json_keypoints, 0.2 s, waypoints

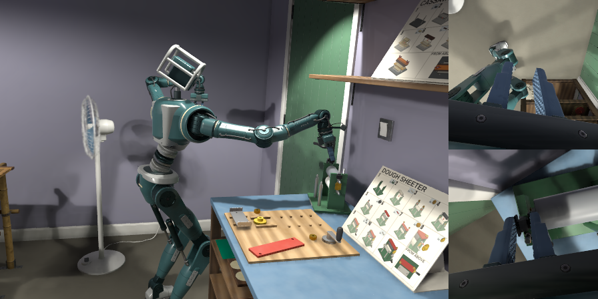R 603 -556 212, 27 -18 -95, -57 -82 0, 18. L 329 357 319, 0 0 -100, 86 -52 -1, 27. Base. Camera -703 -1766 630, 49 84 -23, 87 -49 4
{"right": {"points": [570.4, -534.6, 326.0, 613.5, -540.6, 212.5, 591.6, -572.2, 212.4]}, "left": {"points": [329.5, 357.1, 438.6, 348.8, 345.4, 318.5, 309.0, 369.5, 318.7]}, "base": [0.0, 0.0, 0.000]}

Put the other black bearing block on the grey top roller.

{"right": {"points": [570.3, -534.6, 313.9, 610.5, -545.0, 200.5, 594.7, -567.8, 200.4]}, "left": {"points": [329.2, 357.2, 438.6, 348.5, 345.6, 318.4, 308.7, 369.6, 318.7]}}
